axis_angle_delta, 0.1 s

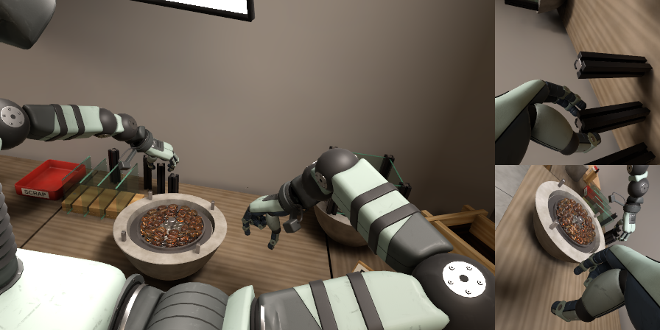R 394 -283 1018, 0 0 -100, 51 86 0, 30, tips 13 10 105, 12 69 105, 5 36 62, -8 34 55. L 718 29 959, 47 16 -87, -32 95 0, 35, tips 12 -15 105, 20 -62 105, 5 -62 105, -9 -34 56. Base. Camera -181 -263 1490, 88 4 -47, 10 -99 11

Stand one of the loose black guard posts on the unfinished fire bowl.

right position: 0.0 0.0 0.0; gripper: 3.1; thumb: 0.0 0.0 0.0; index: 0.0 0.0 0.0; middle: 0.0 0.0 -0.1; ring: 0.0 0.0 -0.1
left position: 0.0 0.0 -0.8; gripper: 2.6; thumb: 0.0 -0.4 0.0; index: 0.0 0.6 0.0; middle: 0.0 0.5 0.0; ring: 0.0 0.0 0.0
base: 0.0 0.0 0.0
